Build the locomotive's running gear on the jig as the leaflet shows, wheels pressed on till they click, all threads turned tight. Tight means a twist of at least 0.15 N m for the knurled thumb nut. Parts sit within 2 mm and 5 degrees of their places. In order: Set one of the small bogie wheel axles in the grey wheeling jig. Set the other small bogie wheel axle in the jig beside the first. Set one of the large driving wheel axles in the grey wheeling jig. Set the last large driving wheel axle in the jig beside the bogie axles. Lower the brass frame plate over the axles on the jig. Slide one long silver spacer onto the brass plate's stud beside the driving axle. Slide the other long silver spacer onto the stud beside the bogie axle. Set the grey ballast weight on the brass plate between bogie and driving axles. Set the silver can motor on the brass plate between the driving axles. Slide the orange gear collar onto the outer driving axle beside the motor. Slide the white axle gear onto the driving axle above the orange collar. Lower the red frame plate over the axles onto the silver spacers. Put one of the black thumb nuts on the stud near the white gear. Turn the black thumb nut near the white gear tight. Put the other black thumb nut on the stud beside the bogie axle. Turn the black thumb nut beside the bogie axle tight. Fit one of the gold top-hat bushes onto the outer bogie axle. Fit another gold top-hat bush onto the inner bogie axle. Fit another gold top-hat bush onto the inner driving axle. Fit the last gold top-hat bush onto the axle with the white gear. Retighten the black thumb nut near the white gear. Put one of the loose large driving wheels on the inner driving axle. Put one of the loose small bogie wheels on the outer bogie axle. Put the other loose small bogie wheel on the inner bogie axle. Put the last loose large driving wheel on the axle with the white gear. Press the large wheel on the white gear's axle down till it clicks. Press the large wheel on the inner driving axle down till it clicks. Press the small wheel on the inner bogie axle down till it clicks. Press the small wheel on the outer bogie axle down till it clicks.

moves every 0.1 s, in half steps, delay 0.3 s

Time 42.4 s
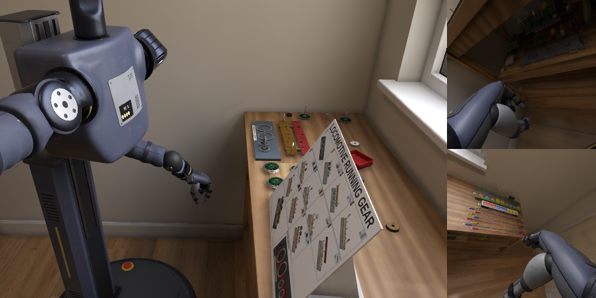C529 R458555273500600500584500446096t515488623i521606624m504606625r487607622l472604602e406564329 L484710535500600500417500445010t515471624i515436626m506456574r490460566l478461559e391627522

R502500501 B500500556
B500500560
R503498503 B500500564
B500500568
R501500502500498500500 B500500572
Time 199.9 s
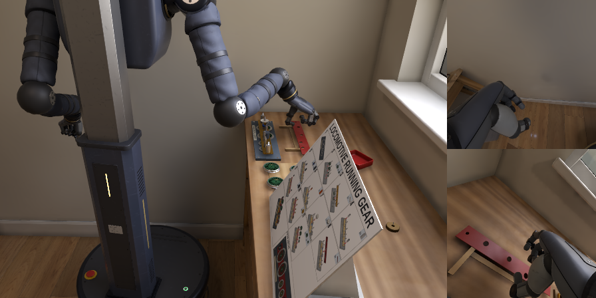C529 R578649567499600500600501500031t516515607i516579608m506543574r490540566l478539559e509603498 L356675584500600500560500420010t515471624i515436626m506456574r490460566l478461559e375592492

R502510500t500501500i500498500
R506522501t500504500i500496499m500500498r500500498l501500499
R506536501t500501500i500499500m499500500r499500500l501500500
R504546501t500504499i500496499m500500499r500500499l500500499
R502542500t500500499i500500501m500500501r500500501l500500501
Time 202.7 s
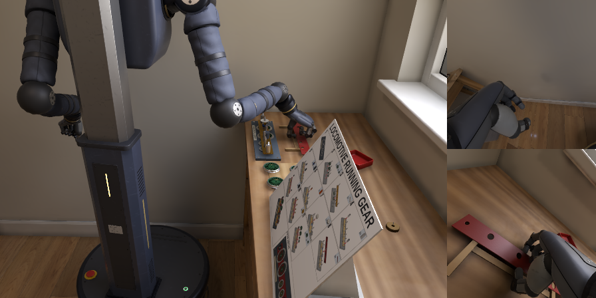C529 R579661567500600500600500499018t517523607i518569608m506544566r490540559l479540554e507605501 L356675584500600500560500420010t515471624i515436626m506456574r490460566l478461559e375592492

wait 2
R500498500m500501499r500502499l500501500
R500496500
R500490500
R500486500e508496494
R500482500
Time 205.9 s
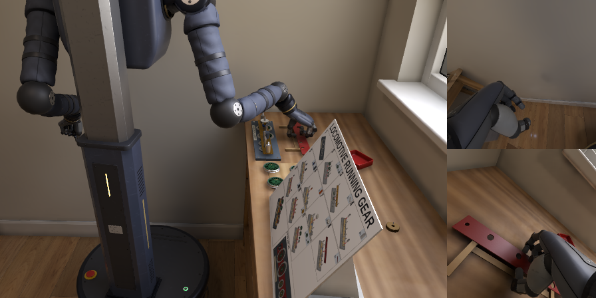C529 R579661567500600500600500499020t517523607i517571609m506544569r490541561l479540555e507605500 L356675584500600500560500420010t515471624i515436626m506456574r490460566l478461559e375592492

Rm500499504
Ri500501500m500500504r500500502l500500502
Ri500499500r500500502
Rr500500502
Rm500500501l500499501
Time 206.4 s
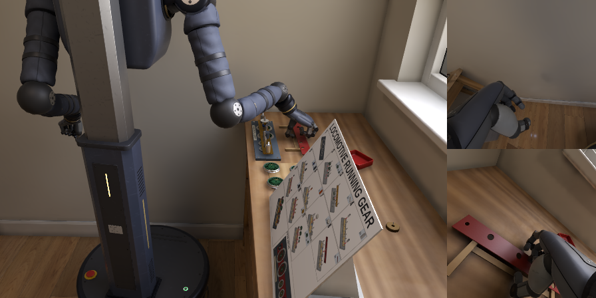C529 R579661567500600500600500499030t516516607i516578608m506543572r490541563l479540557e507605500 L356675584500600500560500420010t515471624i515436626m506456574r490460566l478461559e375592492

Rr500499501
Rr500499501
Rl501500501
R500494500t500501500i500499500
R500484500
R500472500
R500458500
R500454500e514492491
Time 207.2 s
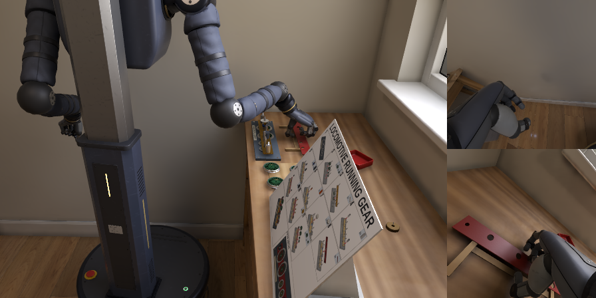C529 R579660567500600500600500499029t516517607i516577608m506544574r490540566l479539559e507605500 L356675584500600500560500420010t515471624i515436626m506456574r490460566l478461559e375592492

R500464500
R500480500
R500492500
hold
hold
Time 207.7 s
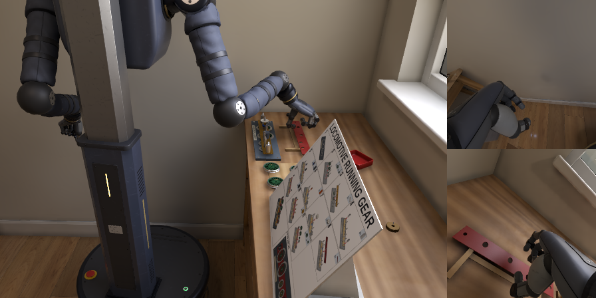C529 R579650567501600500600499499028t516517607i516576608m506544574r490540566l479539560e509603499 L356675584500600500560500420010t515471624i515436626m506456574r490460566l478461559e375592492

R499500498
R499500496
R499500498500498502500
hold
R500500500500500500500
hold
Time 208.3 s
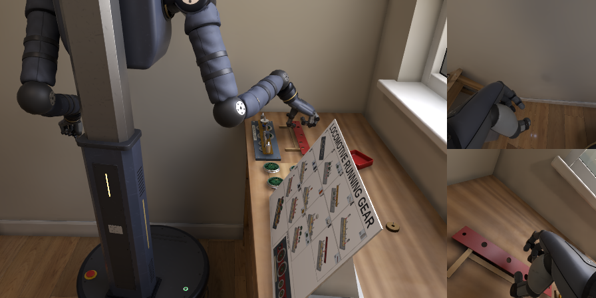C529 R579650566500600500600500500028t516517607i516576608m506544574r490540566l479539560e509603498 L356675584500600500560500420010t515471624i515436626m506456574r490460566l478461559e375592491

R500502500
R500510500
R500520500
R500536500
R500548500
R500542500
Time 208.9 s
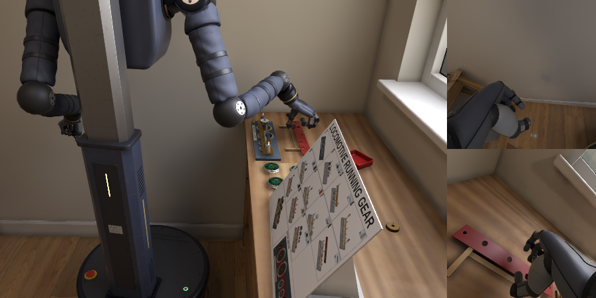C529 R579651566500600500600500500028t516517607i516576608m506544574r490540566l479539560e509603498 L356675584500600500560500420010t515471624i515436626m506456574r490460566l478461559e375592491

R500528500
R500514500
hold
hold
Rt501505500i501496500
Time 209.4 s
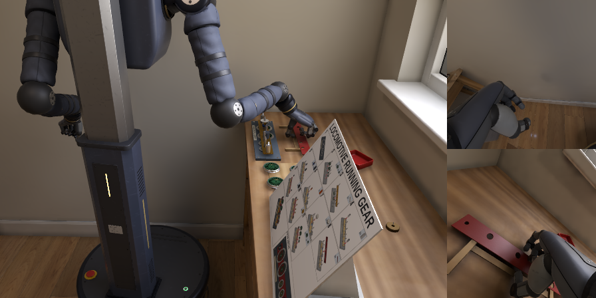C529 R579661566500600500600500500028t516517607i516576608m506544574r490540566l479539560e507605500 L356675584500600500560500420010t515471624i515436626m506456574r490460566l478461559e375592491

Rt501506500i501495500
Ri501495500
Ri500495500
Rt500497500i500497500
Rt500500499i500497499m500500499l500500499
Rt500504498i501494497m500500497r500500497l500500497
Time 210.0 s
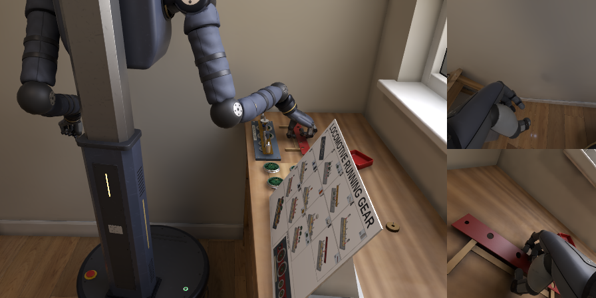C529 R579661566500600500600500500020t517522607i517571608m506544574r490540566l479539560e507605500 L356675584500600500560500420010t515471624i515436626m506456574r490460566l478461559e375592491

Rt500508498i501491496
Ri501492497m500500497r500500497l501500497
Rt501509498i502490497m500500497r500500497
Rm500500497r500500497l501501498
Rm500500497r500500497l500500498
Rm500500497r500500497l500500498
hold
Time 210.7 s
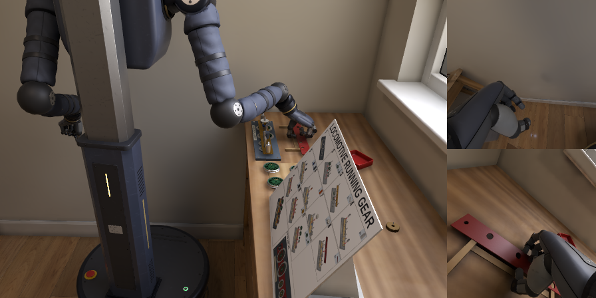C529 R579661566500600500600500500018t517523606i517569607m506544570r490540562l479539556e507605500 L356675584500600500560500420010t515471624i515436626m506456574r490460566l478461559e375592491

Rm500500497r500501498l500501498
hold
hold
R500498500m500501498r499501499l500501499
R500496500
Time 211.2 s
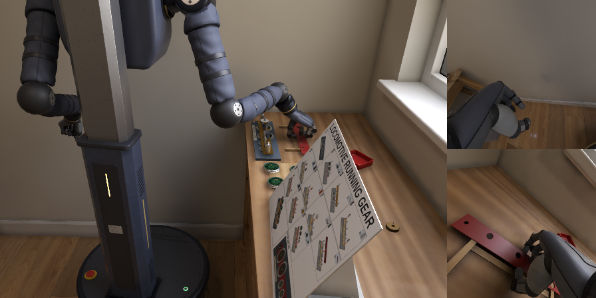C529 R579661566500600500600500500018t517523606i518569608m506544566r491540558l479540553e507605500 L356675584500600500560500420010t515471624i515436626m506456574r490460566l478461559e375592491

R500490500
R500486500r500502499
R500482500
R500476500
R500474500
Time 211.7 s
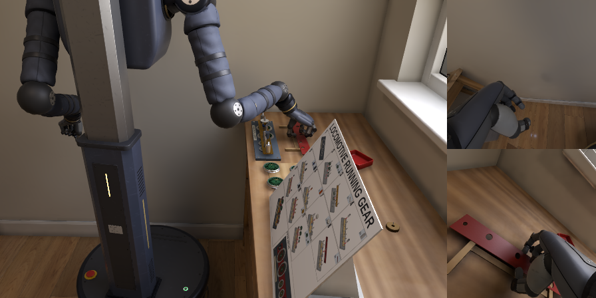C529 R579660566500600500600500500018t517524607i518568608m506545563r490541557l478542551e507605500 L356675584500600500560500420010t515471624i515436626m506456574r490460566l478461559e375592491

R500476500e509494496
R500484500e507494496
Re504498499
hold
hold
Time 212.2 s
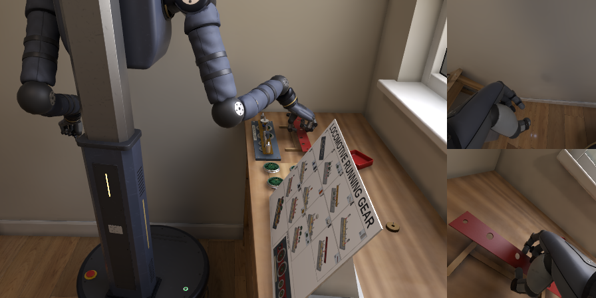C529 R579654566500600500600500500018t517524607i518568608m506545563r490543556l478542551e508604499 L356675584500600500560500420010t515471624i515436626m506456574r490460566l478461559e375592491

R500504500
R500514500
R498520501
R498522500
R500520500
R500516500
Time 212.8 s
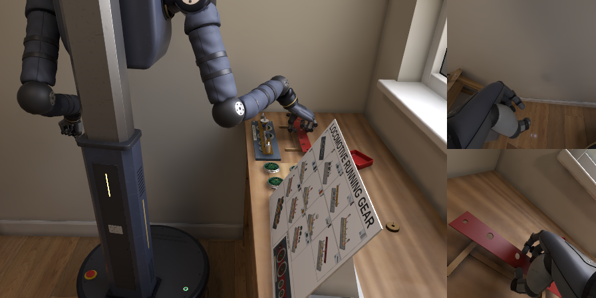C529 R579656566500600500600500500018t517524607i518568608m506545563r490543556l478542551e509604499 L356675584500600500560500420010t515471624i515436626m506456574r490460566l478461559e375592492

R498508500t500505497i500494498m500500501
Rt501503498i500497499m500499502r500499502l500500501
Rm500499504r500499503l501499503
R500502500
R500502500t500501499l500499501
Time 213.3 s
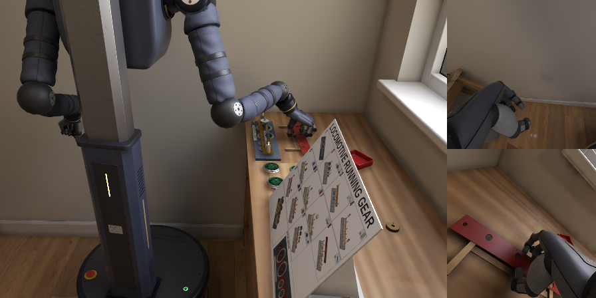C529 R579660566500600500600500500018t517524607i517568608m506545563r490543556l478542551e508605500 L356675584500600500560500420010t515471624i515436626m506456574r490460566l478461559e375592492

Rt500501500i500498500m500500499r500500499l500500499
Rt500499500i500501500m500500498r500500498
Rt500498500i500502500
Rt500496500i500503499l500501499
Rt499495501i499504500
Rt499494501i499506500m500500504r500499503l500499502
